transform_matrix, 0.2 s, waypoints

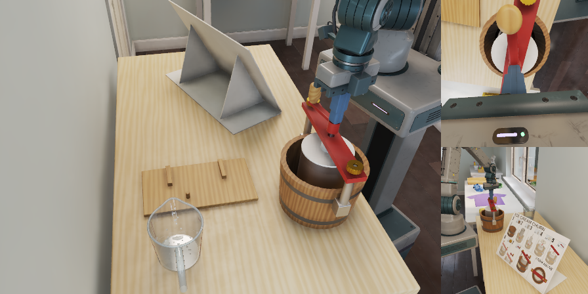R 423 214 260, 1 0 -100, -100 5 -1, 0. Base. Camera 927 646 724, -36 -66 -66, -88 48 0
matrix: -0.047 -0.999 0.009 0.423 -0.999 0.047 0.003 0.214 -0.003 -0.009 -1.000 0.260; gripper: 0.000
base: 0.000 0.000 0.000

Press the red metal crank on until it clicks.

matrix: -0.047 -0.999 0.003 0.423 -0.999 0.047 -0.002 0.214 0.002 -0.003 -1.000 0.257
